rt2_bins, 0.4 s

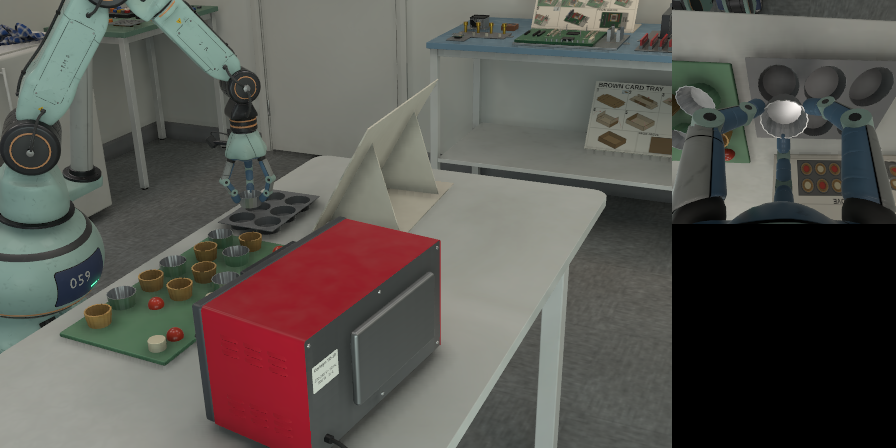R 307 275 827, 0 -1 -100, 50 87 -1, 50, tips 0 -33 146, 29 16 146, -29 16 146. Base. Camera 1295 -1247 1520, -42 82 -40, 90 43 -5

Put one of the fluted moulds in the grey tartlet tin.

0 117 201 122 129 128 126 193 128 128 128 128 128 128 128 128 128 128 128 128
